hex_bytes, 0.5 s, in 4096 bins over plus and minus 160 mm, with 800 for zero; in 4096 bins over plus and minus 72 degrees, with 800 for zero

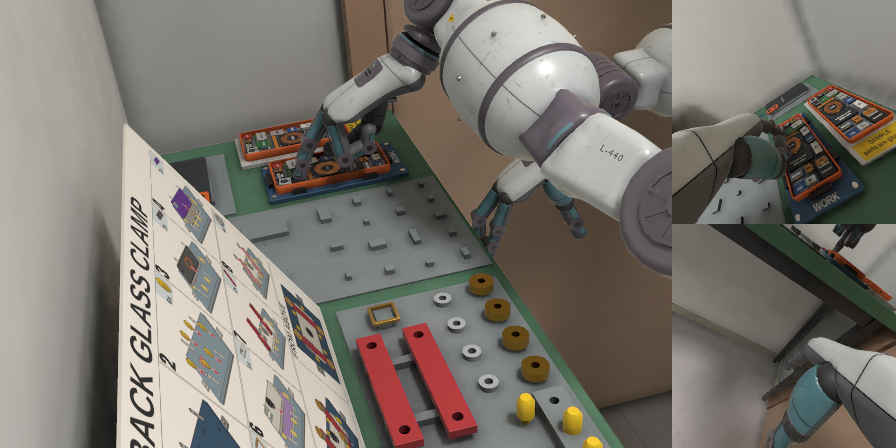R 228 729 1050, 9 100 2, -100 9 -4, 119, tips 21 -14 152, 30 130 154, 6 130 154. L -24 535 971, -4 100 1, 98 3 21, 0, tips 45 -96 117, 40 -143 147, 7 -50 81. Base. Camera 1407, -6 54 84, 99 11 0

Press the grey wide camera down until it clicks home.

80080080080080080000080080080080080080080080080081A77D639800800800FFF8008008007FE803805800800800801800800
